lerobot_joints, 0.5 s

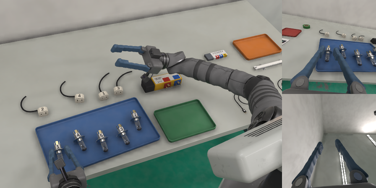R joints 15 61 -23 73 -15 75 32, 584 -428 244, 59 72 36, -72 67 -16, 46. L joints 36 23 -68 103 3 -42 64, 582 -94 71, 74 -60 -31, -63 -77 0, 31. Camera 114 359 1056, 29 -61 -74, -86 -50 8
{"right_j1.pos": 15.3, "right_j2.pos": 60.8, "right_j3.pos": -22.9, "right_j4.pos": 73.0, "right_j5.pos": -15.5, "right_j6.pos": 74.8, "right_j7.pos": 32.4, "right_grip.pos": 37, "left_j1.pos": 36.0, "left_j2.pos": 22.9, "left_j3.pos": -68.4, "left_j4.pos": 103.0, "left_j5.pos": 3.0, "left_j6.pos": -42.4, "left_j7.pos": 63.7, "left_grip.pos": 25}

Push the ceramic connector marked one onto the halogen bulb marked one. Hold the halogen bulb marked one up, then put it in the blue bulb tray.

{"right_j1.pos": 39.7, "right_j2.pos": 59.8, "right_j3.pos": -39.6, "right_j4.pos": 57.3, "right_j5.pos": -51.8, "right_j6.pos": 91.4, "right_j7.pos": 20.8, "right_grip.pos": 37, "left_j1.pos": 36.0, "left_j2.pos": 23.0, "left_j3.pos": -68.5, "left_j4.pos": 103.0, "left_j5.pos": 3.1, "left_j6.pos": -42.3, "left_j7.pos": 63.6, "left_grip.pos": 25}
